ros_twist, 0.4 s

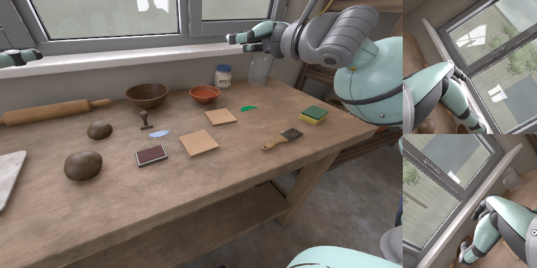R 511 -276 299, 68 71 -16, 71 -70 -6, 34, tips 16 12 113, 16 79 111, 6 43 74, -10 40 66. L 505 137 303, 79 -61 9, -61 -79 -4, 72, tips 15 12 123, 15 -106 124, 6 -43 74, -10 -41 66. Camera 125 -34 363, 72 -32 -62, -40 -92 1

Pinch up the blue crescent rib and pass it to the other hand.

right_twist: {linear: {x: 0.043, y: 0.099, z: -0.101}, angular: {x: -0.66, y: 0.00, z: 0.16}}
right_gripper: {position: 0.022}
right_thumb: {thumb_x: -0.001, thumb_y: 0.015, thumb_z: -0.003}
right_index: {index_x: 0.000, index_y: -0.016, index_z: 0.001}
right_middle: {middle_x: 0.000, middle_y: 0.000, middle_z: 0.000}
right_ring: {ring_x: 0.000, ring_y: 0.000, ring_z: 0.000}
left_twist: {linear: {x: 0.000, y: 0.000, z: 0.001}, angular: {x: 0.00, y: 0.00, z: 0.00}}
left_gripper: {position: 0.072}
left_thumb: {thumb_x: 0.000, thumb_y: 0.000, thumb_z: 0.000}
left_index: {index_x: 0.000, index_y: 0.000, index_z: 0.000}
left_middle: {middle_x: 0.000, middle_y: 0.000, middle_z: 0.000}
left_ring: {ring_x: 0.000, ring_y: 0.000, ring_z: 0.000}
